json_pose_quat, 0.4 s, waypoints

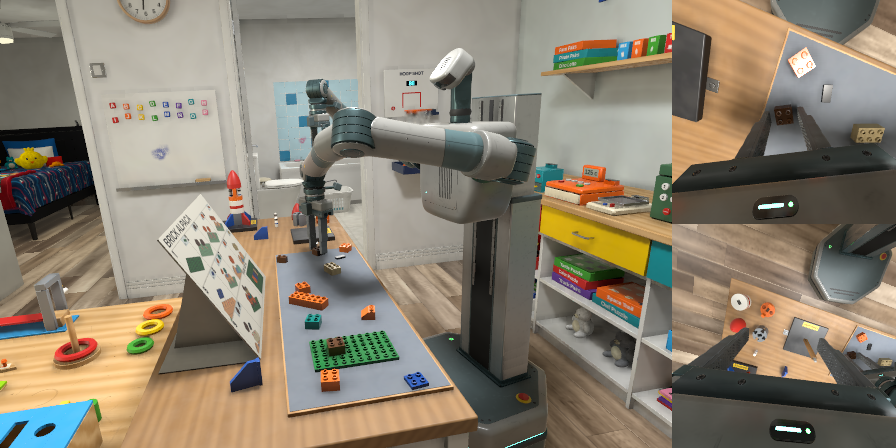R 363 -471 1050, 0 0 -100, 0 100 0, 128. L 500 -137 792, 0 0 -100, -31 95 0, 49. Base. Camera 858 1078 1224, -32 -91 -27, -94 34 -5
{"right": {"position": [0.363, -0.471, 1.050], "rotation": [0.001, 0.000, -1.000, -0.001], "gripper": 0.128}, "left": {"position": [0.500, -0.137, 0.792], "rotation": [0.001, 0.155, -0.988, 0.002], "gripper": 0.049}, "base": [0.000, 0.000, 0.000]}

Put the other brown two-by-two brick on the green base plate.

{"left": {"position": [0.500, -0.137, 0.789], "gripper": 0.009}}
